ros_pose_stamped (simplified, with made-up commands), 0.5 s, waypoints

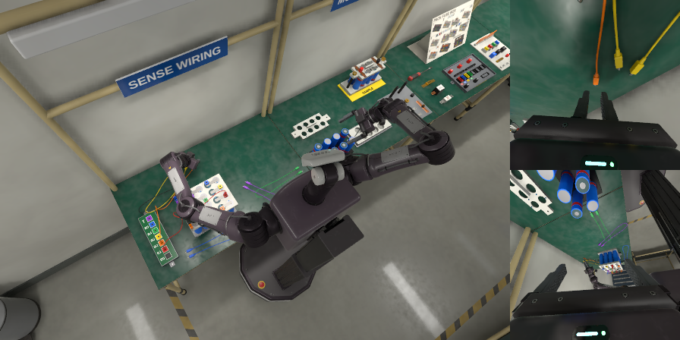R 268 -419 368, 23 63 -74, -94 34 0, 110. L 644 208 55, 25 -50 -83, 90 44 0, 21. Base. Camera -113 419 1560, 32 -28 -91, -53 -84 7
right_pose: {position: {x: 0.2675, y: -0.4192, z: 0.3679}, orientation: {x: -0.537, y: 0.764, z: 0.205, w: 0.295}}
right_gripper: {position: 0.1100}
left_pose: {position: {x: 0.6444, y: 0.2082, z: 0.0554}, orientation: {x: 0.504, y: 0.812, z: -0.153, w: 0.250}}
left_gripper: {position: 0.0209}
base: {forward: 0.0000, left: 0.0000, turn_left: 0.000}

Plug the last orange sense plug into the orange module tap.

right_pose: {position: {x: 0.2683, y: -0.4198, z: 0.3669}, orientation: {x: -0.537, y: 0.764, z: 0.205, w: 0.294}}
left_pose: {position: {x: 0.6454, y: 0.2099, z: 0.0214}, orientation: {x: 0.504, y: 0.813, z: -0.154, w: 0.248}}
base: {forward: 0.0000, left: -0.0002, turn_left: 0.000}
